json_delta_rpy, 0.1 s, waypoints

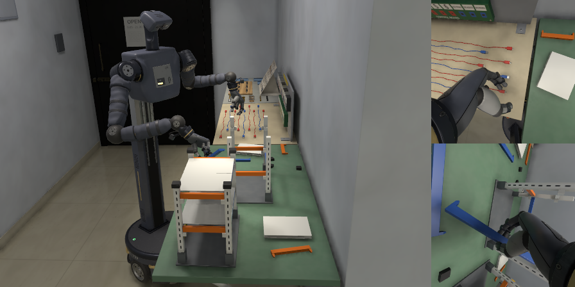R 558 -157 155, 62 -30 -73, 17 95 -25, 15, tips 15 30 124, 23 60 125, 6 60 125, -10 42 56, -22 42 50. L 235 479 190, 10 -57 -82, -24 -81 53, 40, tips 15 -19 125, 24 -74 126, 6 -75 125, -10 -40 66, -22 -39 60. Base. Camera 1776 -1383 903, -64 68 -36, 74 67 -4

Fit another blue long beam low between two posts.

{"right": {"position": {"x": -0.6, "y": 0.7, "z": 12.9}, "rotation": {"roll": -8.5, "pitch": -5.2, "yaw": 9.5}, "grip": 0.01, "thumb": {"thumb_x": 2.0, "thumb_y": 15.7, "thumb_z": -4.8}, "index": {"index_x": -0.7, "index_y": -8.0, "index_z": -2.3}, "middle": {"middle_x": -0.5, "middle_y": -7.9, "middle_z": -3.3}, "ring": {"ring_x": 0.5, "ring_y": -1.3, "ring_z": 1.1}, "little": {"little_x": 0.7, "little_y": -0.8, "little_z": 0.4}}, "left": {"position": {"x": -0.3, "y": 0.1, "z": 0.0}, "rotation": {"roll": -0.1, "pitch": -0.2, "yaw": -0.7}, "thumb": {"thumb_x": 0.2, "thumb_y": 0.3, "thumb_z": -0.7}, "index": {"index_x": -0.6, "index_y": 0.2, "index_z": -0.9}, "middle": {"middle_x": 0.0, "middle_y": -0.2, "middle_z": 0.0}, "ring": {"ring_x": 0.0, "ring_y": 0.0, "ring_z": 0.1}, "little": {"little_x": 0.2, "little_y": 0.0, "little_z": 0.1}}}
